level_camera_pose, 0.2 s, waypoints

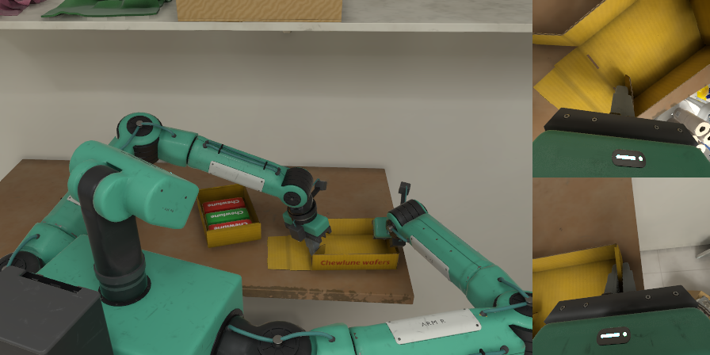R 307 827 1090, 0 73 69, 100 0 0, 7. L 109 822 1021, 25 96 9, 69 -10 -72, 0. Base. Camera 853, -1 51 86, 100 2 0
R577707522500573569600500500007 L527706505525596509569490428000 B500500500

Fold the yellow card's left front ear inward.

R577711523501569573600500499008 L533705501519598509579490439000
